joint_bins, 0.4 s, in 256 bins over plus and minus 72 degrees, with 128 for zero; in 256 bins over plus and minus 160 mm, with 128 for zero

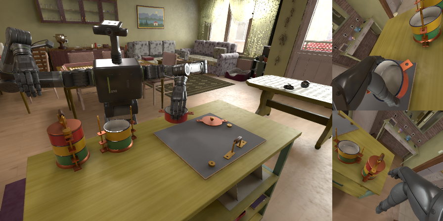R joints 107 83 -45 119 101 -100 25, 368 -353 276, 0 0 -100, 97 25 0, 96, tips 15 -12 123, 21 106 124, 4 106 125, -13 107 122, -28 104 102. L joints 123 72 -100 124 87 -62 27, 459 238 122, 0 0 -100, -88 48 0, 96, tips 15 18 120, 22 -112 120, 4 -112 123, -12 -109 121, -28 -105 102. Torso joints 169. Base. Camera 1186 -70 508, -85 30 -43, 33 94 1

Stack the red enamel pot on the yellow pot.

128 128 128 128 128 128 128 255 128 128 128 128 128 128 128 128 128 128 128 128 128 128 128 144 101 133 124 130 109 169 255 128 129 127 128 128 128 128 128 128 128 129 128 128 128 128 127 128 128 128
